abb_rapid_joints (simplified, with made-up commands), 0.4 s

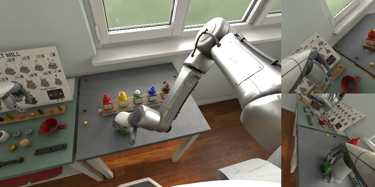R joints 82 34 -130 126 -3 -53 113, 421 0 20, 0 0 -100, 71 71 0, 39, tips 14 23 134, 25 79 135, 7 78 135, -11 43 71. L joints 91 94 -123 132 29 -32 80, 538 362 192, 0 0 -100, -98 21 0, 13, tips 15 -30 134, 17 -71 135, 7 -47 81, -11 -44 72. Torso joints 714. Base. Head -13 51. Camera 129 -15 657, 61 -14 -78, -23 -97 0
T_ROB_R: MoveAbsJ [81.8,34.0,-129.7,125.7,-3.4,-53.3,113.1], v10, fine, tool0;
T_ROB_R: g_MoveTo 39.3;
T_ROB_R: Set_thumb [14.1,23.0,134.0];
T_ROB_R: Set_index [25.3,78.8,135.5];
T_ROB_R: Set_middle [6.7,78.1,135.1];
T_ROB_R: Set_ring [-10.7,43.5,70.9];
T_ROB_L: MoveAbsJ [91.0,94.3,-123.3,131.9,29.0,-32.3,79.9], v10, fine, tool0;
T_ROB_L: g_MoveTo 12.6;
T_ROB_L: Set_thumb [15.2,-30.2,134.4];
T_ROB_L: Set_index [16.5,-71.0,135.3];
T_ROB_L: Set_middle [7.0,-47.2,80.6];
T_ROB_L: Set_ring [-10.7,-43.8,71.7];
Set_torso [714.2];
Set_base [0.0,0.0,0.0];
Set_head [-13.1,51.0];

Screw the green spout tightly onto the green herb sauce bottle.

T_ROB_R: MoveAbsJ [81.5,33.9,-129.8,125.2,-3.7,-53.2,113.2], v10, fine, tool0;
T_ROB_R: g_MoveTo 34.1;
T_ROB_R: Set_thumb [14.3,26.1,133.9];
T_ROB_R: Set_index [25.3,73.9,135.3];
T_ROB_R: Set_middle [6.7,73.7,135.0];
T_ROB_R: Set_ring [-10.6,43.5,71.1];
T_ROB_L: g_MoveTo 13.0;
T_ROB_L: Set_thumb [15.3,-30.0,134.4];
T_ROB_L: Set_index [16.0,-70.9,135.6];
T_ROB_L: Set_middle [7.0,-47.1,80.6];
T_ROB_L: Set_ring [-10.7,-43.8,71.8];
Set_base [0.0,-0.1,0.0];
